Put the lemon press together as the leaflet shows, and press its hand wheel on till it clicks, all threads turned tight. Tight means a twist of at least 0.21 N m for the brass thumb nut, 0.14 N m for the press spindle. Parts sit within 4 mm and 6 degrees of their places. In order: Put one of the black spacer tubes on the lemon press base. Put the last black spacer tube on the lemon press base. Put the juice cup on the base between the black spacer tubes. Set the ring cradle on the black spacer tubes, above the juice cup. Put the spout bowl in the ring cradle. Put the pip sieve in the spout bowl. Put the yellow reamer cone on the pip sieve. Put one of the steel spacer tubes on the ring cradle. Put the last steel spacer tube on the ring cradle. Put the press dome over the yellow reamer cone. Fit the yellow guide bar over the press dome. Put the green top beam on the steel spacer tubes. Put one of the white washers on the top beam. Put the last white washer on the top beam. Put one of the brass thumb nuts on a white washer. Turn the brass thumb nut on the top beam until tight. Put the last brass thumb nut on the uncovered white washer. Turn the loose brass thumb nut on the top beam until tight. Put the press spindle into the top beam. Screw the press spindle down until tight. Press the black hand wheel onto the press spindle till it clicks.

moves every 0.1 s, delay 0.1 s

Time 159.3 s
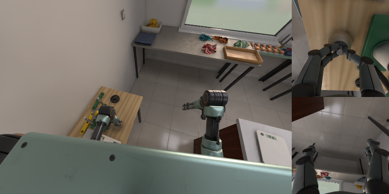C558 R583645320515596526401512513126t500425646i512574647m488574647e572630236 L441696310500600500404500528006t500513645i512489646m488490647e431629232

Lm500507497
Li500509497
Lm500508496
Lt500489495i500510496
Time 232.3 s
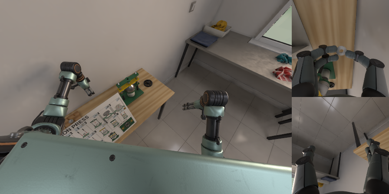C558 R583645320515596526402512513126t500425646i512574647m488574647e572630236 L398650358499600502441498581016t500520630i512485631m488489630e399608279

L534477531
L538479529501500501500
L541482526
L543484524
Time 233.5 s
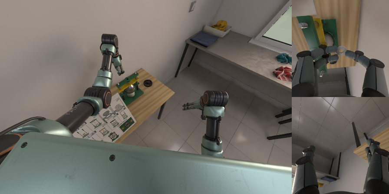C558 R583645320515596526401512513126t500425646i512574647m488574647e572630236 L453630387497600504441495581016t500520630i512485631m488489630e448596309

L548495503501500500500
L545498503
L535503501
L522507500
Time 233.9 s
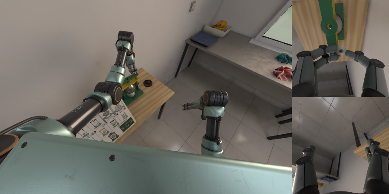C558 R583645320515596526401512513126t500425646i512574647m488574647e572630236 L474629390496600505441494581016t500520630i512485631m488489630e461590311

L510506499
hold
hold
hold
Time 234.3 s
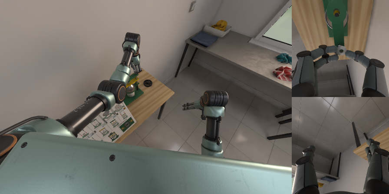C558 R583645320514596526401511513126t500425646i512574647m488574647e572630236 L481631390497600505441494581016t500520630i512485631m488489630e464588311

hold
hold
L500499498501500500500
L501500498502500500500
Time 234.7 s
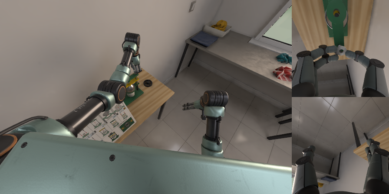C558 R583645320514596526401511513126t500425646i512574647m488574647e572630236 L481631390497600505441494581016t500520630i512485631m488489630e464588311

L501502498
L500504498
L499505498
L499504499
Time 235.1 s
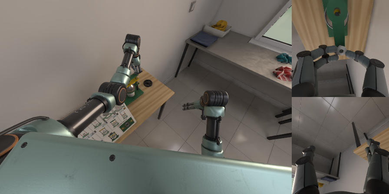C558 R583645320514596526401512513126t500425646i512574647m488574647e572630236 L481632390497600507441492581016t500520630i512485631m488489630e465590310

L499504499
L499504498
L499504498
L500504499
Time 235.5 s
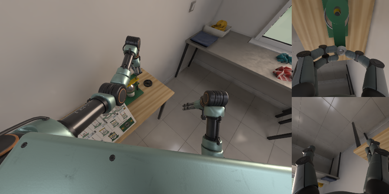C558 R583645320514596526401512513126t500425646i512574647m488574647e572630236 L481635390497600507441493581016t500520630i512485631m488489630e465591310

L500504499
L499504499
L499504498
L499503498
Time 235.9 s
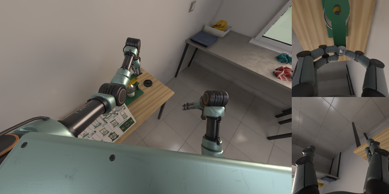C558 R583645320514596526401512513126t500425646i512574647m488574647e572630236 L481637390497600507441493581016t500520630i512485631m488489630e464591309

L499502499
hold
L499499499
hold
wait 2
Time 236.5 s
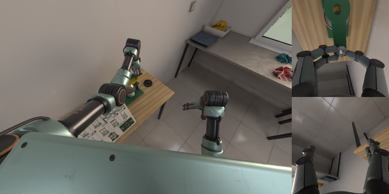C558 R583645320514596526401511513126t500425646i512574647m488574647e572630236 L481638390497600507441493581016t500520630i512485631m488489630e464591309

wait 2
Lt500499499i500502499
L500498499t500499500i500501500
Lt500501500i500499500m500499500
Lt500503500i500497500m500497500
Lt500505500i500496500m500495500
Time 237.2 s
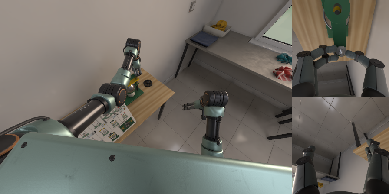C558 R583645320514596526401511513126t500425646i512574647m488574647e572629236 L481637390497600507441492581016t500520630i512485631m488488630e464591309

Lt500506500i500493500m500490501
Lt500503500i500494500m500491501
Lt500500499
hold
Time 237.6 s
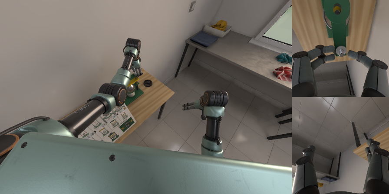C558 R583645320514596526401511513126t500425646i512574647m488574647e572630236 L481637390497600507441492581030t500525630i512478631m488479631e464591309

hold
Lm500499500
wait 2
L499498498
L499492498
L498479498
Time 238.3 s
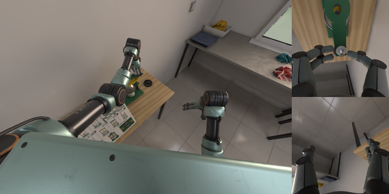C558 R583645320514596526401512513126t500425646i512574647m488574647e572629236 L481637390497600507441492581030t500524629i512477631m488477631e464591309

L495471498500498500500
L487477498500495500500
L475489496499491500500
L461501494497486500500
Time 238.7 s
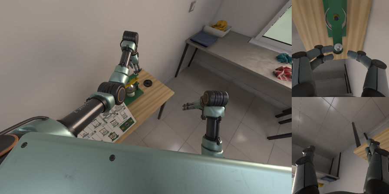C558 R583645320514596526401511513126t500425646i512574647m488574647e572630236 L477628390496600507437492577030t500524629i512477631m488477631e463590311

L452509492496481500500
L450514491496478500500
L450517489496475499500
L450518487496472498500
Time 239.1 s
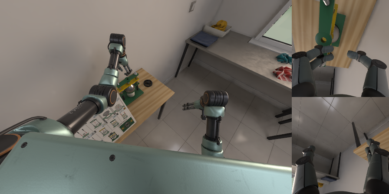C558 R583645320514596526401511513126t500425646i512574647m488574647e572629236 L457632386496600500417496556030t500524629i512477631m488477631e453595310

L451519485496471498500
L452520482496471498500
L452520479496470497500
L454519477497471497500
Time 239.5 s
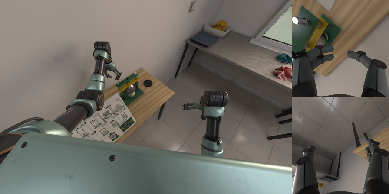C558 R583645320514596526401511513126t500425646i512574647m488574647e572629236 L436641379501600493401502514030t500524629i512477631m488477631e437600306

L456519474497472497500
L459518470497474496500
L460517467498476496500
L461516464499478497500
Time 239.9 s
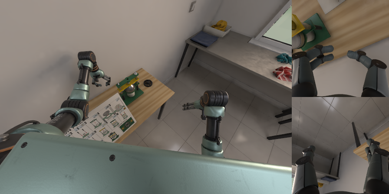C558 R583645320514596526401511513126t500425646i512574647m488574647e572629236 L417650368510599491404507473030t500524629i512477631m488477631e419606297

L462515463499483498500
L463514462499490498500
L465513464500495499500
L472510472
